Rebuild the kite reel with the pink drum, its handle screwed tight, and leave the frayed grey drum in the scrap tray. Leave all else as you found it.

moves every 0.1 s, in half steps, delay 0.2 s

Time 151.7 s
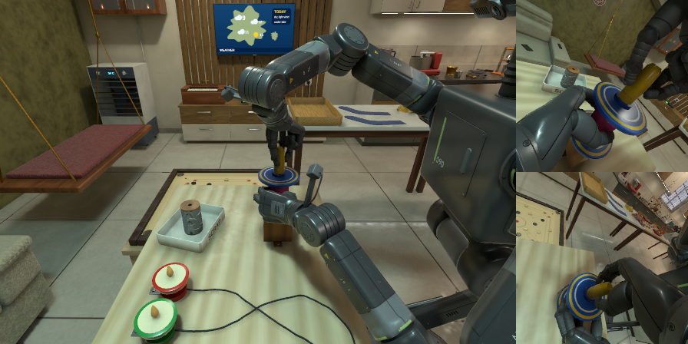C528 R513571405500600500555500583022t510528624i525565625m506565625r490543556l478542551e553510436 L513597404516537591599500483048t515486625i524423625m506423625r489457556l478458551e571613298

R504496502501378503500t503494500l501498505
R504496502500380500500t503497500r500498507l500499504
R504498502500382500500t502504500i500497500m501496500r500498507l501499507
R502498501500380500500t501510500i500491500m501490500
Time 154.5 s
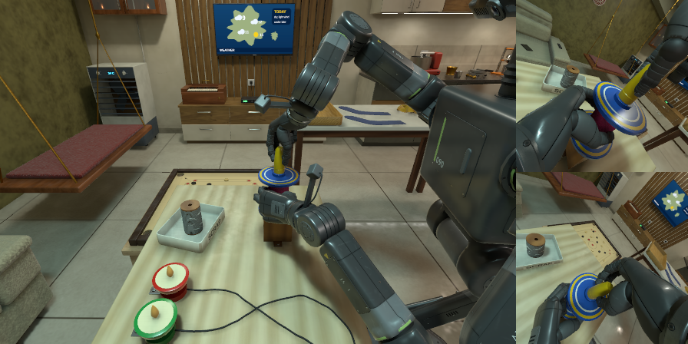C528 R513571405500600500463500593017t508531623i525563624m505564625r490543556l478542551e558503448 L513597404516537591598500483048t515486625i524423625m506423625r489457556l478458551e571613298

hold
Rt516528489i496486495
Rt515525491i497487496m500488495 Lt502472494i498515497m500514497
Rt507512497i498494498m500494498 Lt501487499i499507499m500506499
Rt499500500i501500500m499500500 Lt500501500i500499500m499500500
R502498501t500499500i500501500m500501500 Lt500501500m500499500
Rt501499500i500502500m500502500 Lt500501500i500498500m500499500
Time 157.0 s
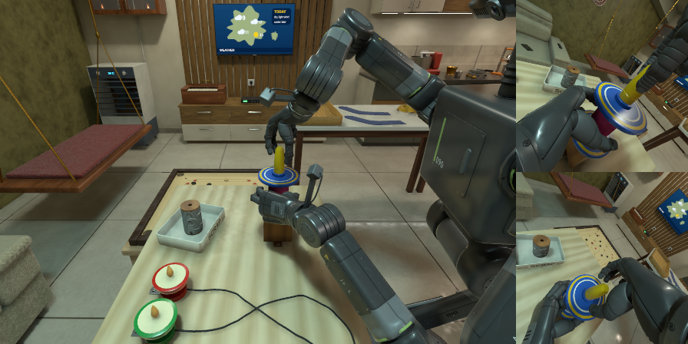C528 R513565405500600500450500586054t515512625i523581626m506581625r490540566l479539559e562499452 L512597401516537591598500483080t515501625i524406625m506406626r490460566l478461559e572612294

R505444518500462500500 L482468393
R507456534498462499500 L485450401
R510472555498462499500 L489438427
R513486574499462502500 L493444453
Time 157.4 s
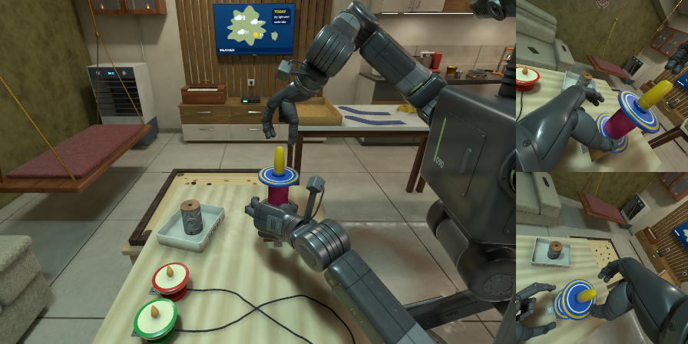C528 R513555406500600501432500573054t515512625i523581626m506581625r490540566l479539559e566497458 L509594385516537591599500483080t515501625i524406625m506406626r490460566l478461559e574605281

R517496584500462500500e552518603 L497462477
R516498586500462500500
R512496571500468500500
R509498552500476500500
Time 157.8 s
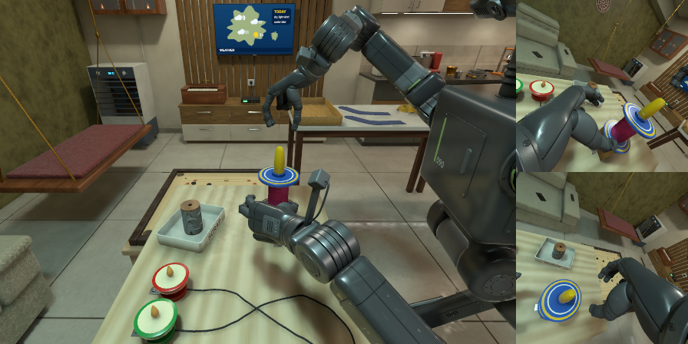C528 R516551421500600500413500550054t515512625i523581626m506581625r490540566l479539559e577500480 L507583373516537591599500483080t515501625i524406625m506406626r490460566l478461559e573597272

R507498529500486500500 L502498501
hold
R502498501
hold
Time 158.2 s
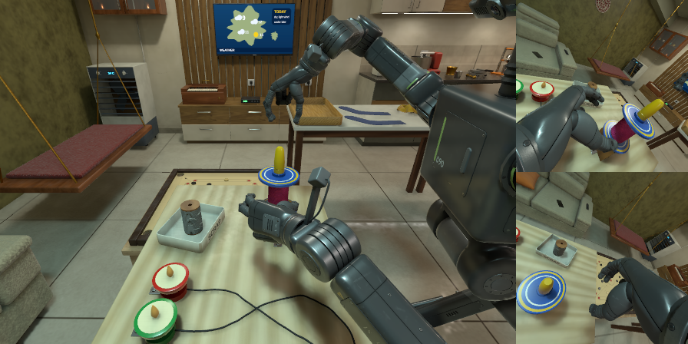C528 R517551430500600500407500536054t515512625i523581626m506581625r490540566l479539559e582504489 L507583374516537591598500483080t515501625i524406625m506406626r490460566l478461559e573597272

hold
hold
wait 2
R501496503 L501500503
hold
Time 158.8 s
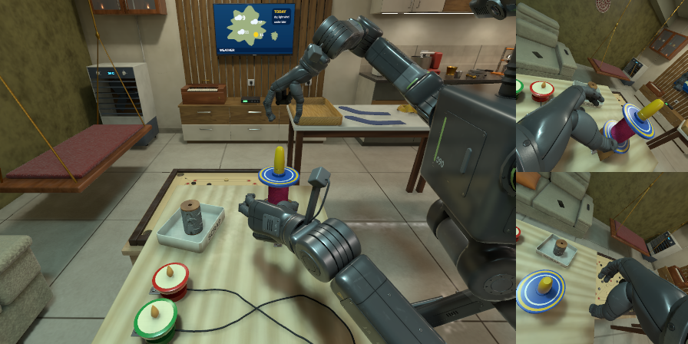C528 R517551430500600500407500537054t515512625i523581626m506581625r490540566l479539559e582504489 L507583374516537591598500483080t515501625i524406625m506406626r490460566l478461559e573597272

hold
hold
hold
hold
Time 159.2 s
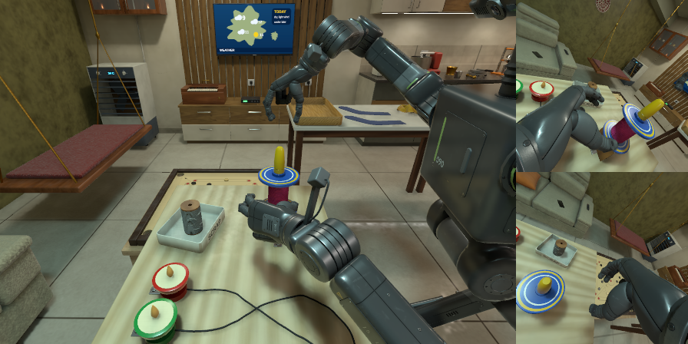C528 R517551430500600500407500537054t515512625i523581626m506581625r490540566l479539559e582504489 L507584374516537591598500483080t515501625i524406625m506406626r490460566l478461559e573597272

hold
hold
hold
hold
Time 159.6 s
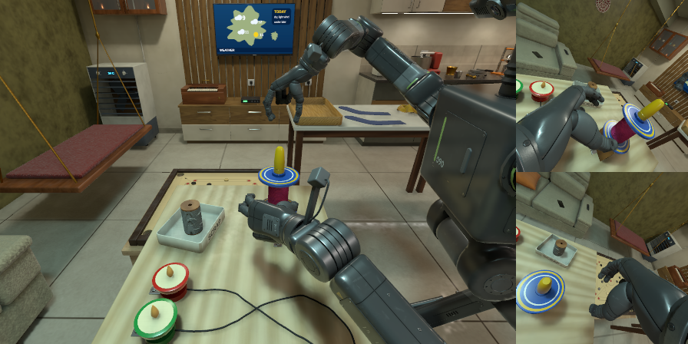C528 R517551430500600500407500537054t515512625i523581626m506581625r490540566l479539559e582504489 L507584374516537591598500483080t515501625i524406625m506406626r490460566l478461559e573597272

hold
hold
hold
hold
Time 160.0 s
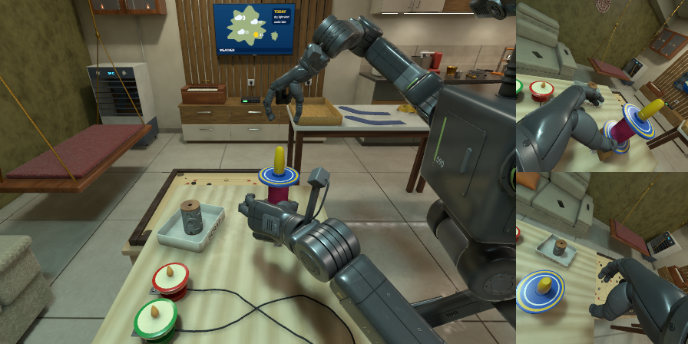C528 R517551430500600500407500537054t515512625i523581626m506581625r490540566l479539559e582504489 L507584374516537591598500483080t515501625i524406625m506406626r490460566l478461559e573597272

done
